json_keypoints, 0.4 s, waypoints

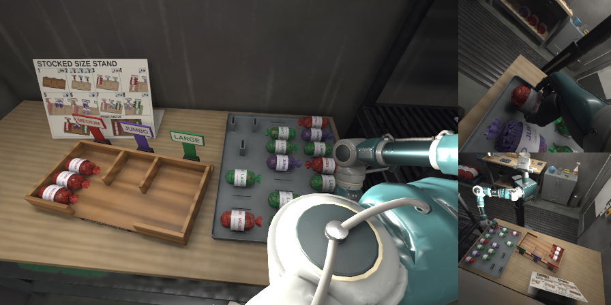R -11 -470 863, -1 -1 -100, -52 85 0, 32, tips 15 14 124, 15 79 125, 6 44 69, -10 40 61, -21 40 55. Base. Head -55 48. Camera 94 -71 1473, 38 -55 -74, -82 -57 0
{"arm": {"points": [-9.8, -468.7, 982.7, 2.1, -491.9, 862.7, -24.8, -447.5, 862.7], "thumb": [15.2, 14.3, 124.2], "index": [15.4, 78.7, 125.5], "middle": [6.1, 43.9, 68.6], "ring": [-9.8, 40.1, 60.7], "little": [-21.3, 39.8, 55.1]}, "base": [0.0, 0.0, 0.000], "head": [-0.960, 0.838]}

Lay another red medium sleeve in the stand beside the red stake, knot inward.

{"arm": {"points": [-9.1, -468.9, 1000.0, -1.1, -485.7, 880.0, -20.1, -453.8, 880.0], "thumb": [16.1, 32.4, 121.2], "index": [17.0, 60.7, 122.4], "middle": [6.1, 43.9, 64.6], "ring": [-9.7, 41.1, 56.9], "little": [-21.2, 41.0, 52.4]}, "base": [0.2, 0.1, 0.000], "head": [-0.958, 0.837]}
